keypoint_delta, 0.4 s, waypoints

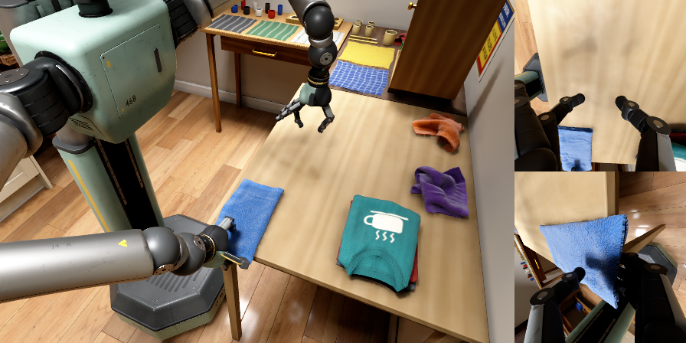R -71 684 448, 25 75 61, -30 66 -69, 38, tips 0 -32 145, 23 25 147, 0 24 147, -23 22 147. L 173 587 811, -1 100 0, 92 1 -39, 46, tips 0 32 145, 23 -102 129, 0 -31 146, -23 -103 129. Base. Camera 1508, 0 70 72, 100 -1 0

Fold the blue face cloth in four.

R498503496496511490505490511t500508500i500491500m500491500r500491500 L500500500496500502504500498t500500500i500500500m500500500r500500500 B500500500
